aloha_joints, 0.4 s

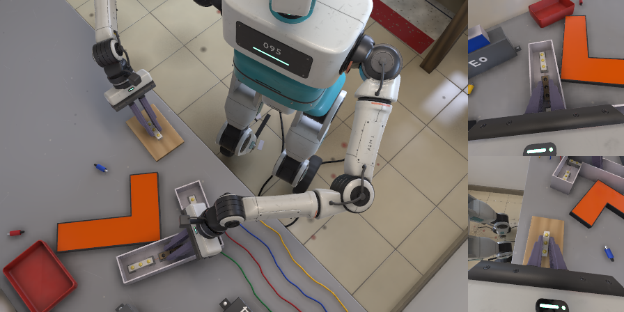R joints 15 81 -23 126 -82 59 -37, 382 -236 27, 21 54 -82, 94 -35 1, 15. L joints 65 20 -65 79 -127 61 15, 651 2 27, 51 -40 -76, -62 -78 -1, 15. Torso joints 355. Base. Camera 737 238 1222, -31 -18 -93, -51 86 0
[1.132, 0.341, -1.131, 1.386, -2.214, 1.072, 0.267, 0.12, 0.262, 1.419, -0.404, 2.192, -1.424, 1.025, -0.640, 0.12, 0.355, 0.000, 0.000, 0.000]

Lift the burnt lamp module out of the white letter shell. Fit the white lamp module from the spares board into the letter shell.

[1.153, 0.343, -1.123, 1.397, -2.200, 1.098, 0.271, 0.00, 0.285, 1.428, -0.387, 2.200, -1.400, 1.051, -0.625, 0.00, 0.355, 0.000, 0.000, 0.000]
